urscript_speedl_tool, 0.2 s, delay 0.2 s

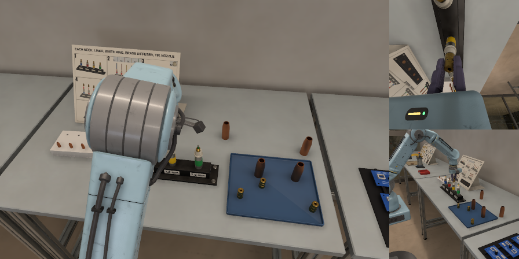R -89 572 527, 1 100 0, -1 0 -100, 17. Base. Camera 717, -2 70 71, 100 3 0

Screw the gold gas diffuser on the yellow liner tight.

speedl(in_tool([-0.020, -0.007, 0.000, -0.01, 0.04, 2.10]), a=5)
rq_move(255)
set_base([0.000, 0.000, 0.00])
